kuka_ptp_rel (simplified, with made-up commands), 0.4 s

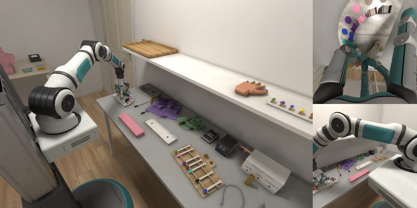R joints -39 67 59 1 53 -93, 601 438 60, 0 1 -100, -66 75 1, 7, tips 0 -11 133, 107 -35 135, 7 9 132, -7 9 132, -103 -34 136. Torso joints 749. Base. Camera 17 -599 745, 58 59 -57, 73 -68 4

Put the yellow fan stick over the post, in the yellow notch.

PTP_REL {A1 0.08, A2 2.88, A3 -2.26, A4 0.24, A5 -0.01, A6 0.28}
GRIP(3.2)
